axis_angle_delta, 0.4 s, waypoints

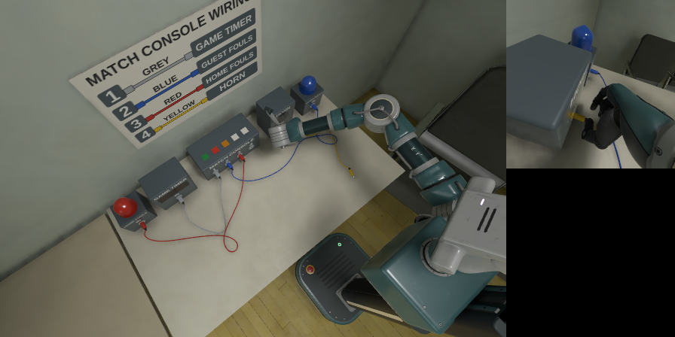R 656 -109 63, 36 -5 -93, -8 -100 2, 9, tips 17 29 106, 18 63 108, 7 44 66, -10 43 58, -22 41 53. Base. Camera 255 325 1042, 33 -20 -92, -60 -80 -4

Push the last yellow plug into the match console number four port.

position: -3.9 -1.7 2.0; rotation: -0.01 -0.04 -1.00 24.8; gripper: 1.2; thumb: 0.0 -0.2 0.0; index: 0.0 0.3 0.0; middle: 0.0 0.0 0.8; ring: 0.0 -0.2 0.5; little: 0.0 -0.1 0.5
base: 0.0 0.0 0.0
